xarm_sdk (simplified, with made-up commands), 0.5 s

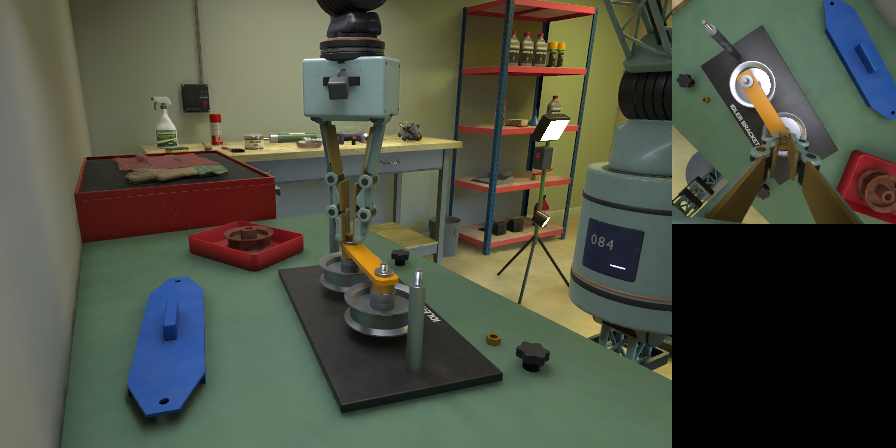R 801 -3 123, -1 0 -100, 64 -77 0, 15. Camera 1119 573 314, -43 -86 -28, -89 45 0
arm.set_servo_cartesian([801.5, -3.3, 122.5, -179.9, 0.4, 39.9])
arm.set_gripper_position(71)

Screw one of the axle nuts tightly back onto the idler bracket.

arm.set_servo_cartesian([802.5, -2.0, 123.4, -180.1, -0.2, 11.0])
arm.set_gripper_position(144)
